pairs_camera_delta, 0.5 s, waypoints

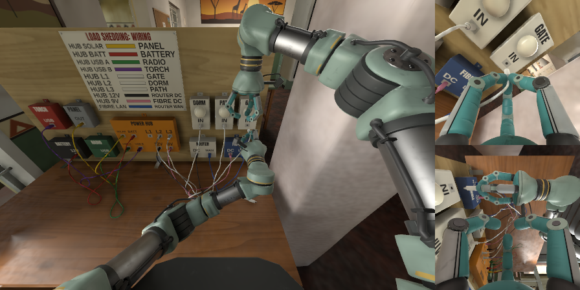R 93 -93 499, 0 81 59, -50 51 -70, 26, tips 0 -21 133, 18 10 132, -18 11 133. L 140 -43 624, 4 -63 77, 17 -76 -63, 1, tips 0 10 144, 7 -4 143, -7 -4 144. Base. Head 0 36. Camera 607, 0 -81 -59

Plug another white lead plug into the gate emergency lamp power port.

R: position x=-1 y=+0 z=+0 grip=-1 thumb thumb_x=+0 thumb_y=+0 thumb_z=+0 index index_x=+0 index_y=+0 index_z=+0 middle middle_x=+0 middle_y=-1 middle_z=-1 | L: position x=+0 y=-8 z=+10 rotation rx=+0.0 ry=-0.2 rz=-0.4 grip=-1 thumb thumb_x=+0 thumb_y=-10 thumb_z=-6 index index_x=-14 index_y=+7 index_z=-9 middle middle_x=+14 middle_y=+8 middle_z=-9 | base forward=+0 left=+0 turn_left=+0.0
